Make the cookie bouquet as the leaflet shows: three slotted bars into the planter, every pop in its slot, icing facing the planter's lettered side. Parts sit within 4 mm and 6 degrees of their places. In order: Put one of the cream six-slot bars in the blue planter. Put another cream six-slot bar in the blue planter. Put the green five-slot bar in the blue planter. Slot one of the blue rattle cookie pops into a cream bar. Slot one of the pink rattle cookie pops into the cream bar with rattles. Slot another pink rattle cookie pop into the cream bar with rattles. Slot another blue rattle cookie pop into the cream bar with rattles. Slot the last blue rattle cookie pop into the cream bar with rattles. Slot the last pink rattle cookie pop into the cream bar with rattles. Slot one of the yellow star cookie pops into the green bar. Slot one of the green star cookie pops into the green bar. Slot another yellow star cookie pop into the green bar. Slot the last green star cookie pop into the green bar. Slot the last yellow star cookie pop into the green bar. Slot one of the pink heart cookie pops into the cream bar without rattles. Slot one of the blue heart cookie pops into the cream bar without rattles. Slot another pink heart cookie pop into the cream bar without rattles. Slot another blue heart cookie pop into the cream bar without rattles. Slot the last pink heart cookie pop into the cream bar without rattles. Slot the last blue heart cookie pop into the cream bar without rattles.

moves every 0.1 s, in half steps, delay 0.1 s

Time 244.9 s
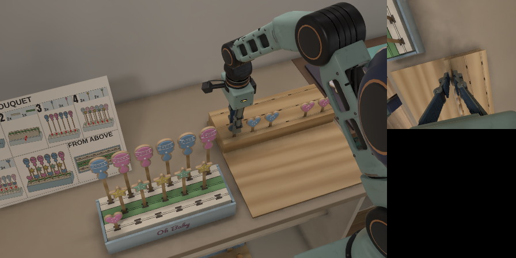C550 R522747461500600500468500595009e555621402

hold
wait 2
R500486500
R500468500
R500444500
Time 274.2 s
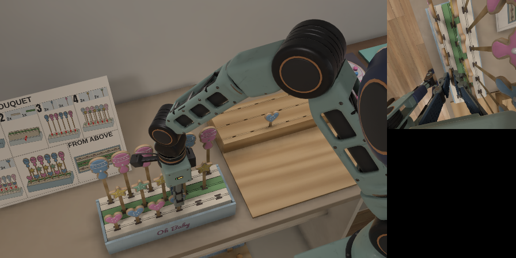C550 R481740396500600500468500595015e539609372

hold
hold
R500492500
R500480500
R500466500
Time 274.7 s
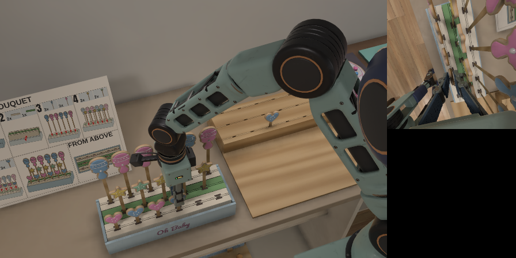C550 R481739396500600500468500595015e539609372

R502456499
R517452496
R539456494
R570472494
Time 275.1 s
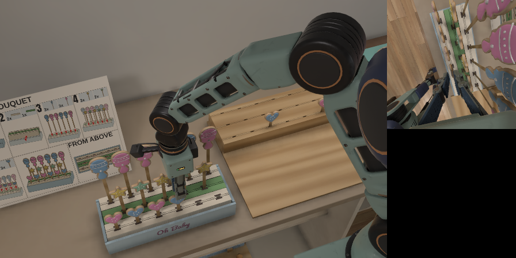C550 R482731396500600500468500595015e544604370

R594492501
R607504513
R603508524
R599510532
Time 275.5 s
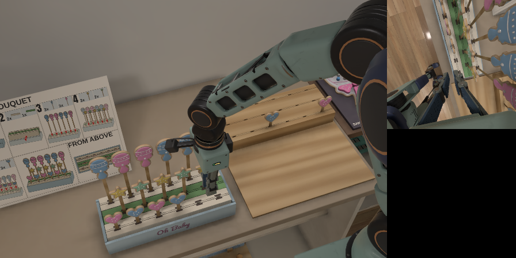C550 R504728397499600500468499595015e557597366

R600512542
R592510552
R586506564
R578504573
